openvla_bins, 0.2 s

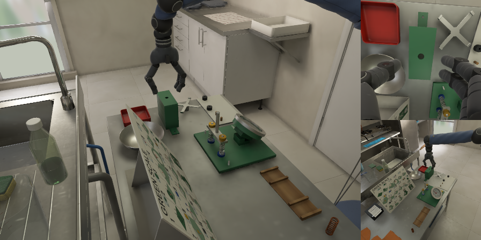R -57 -133 1076, 3 83 55, 95 -20 25, 74, tips 0 -49 176, 15 47 178, -15 48 178. Base. Camera 650, -3 -83 -55

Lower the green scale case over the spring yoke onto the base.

126 138 138 128 128 126 123 128 128 128 128 128 128 128 128 128 128 128 128
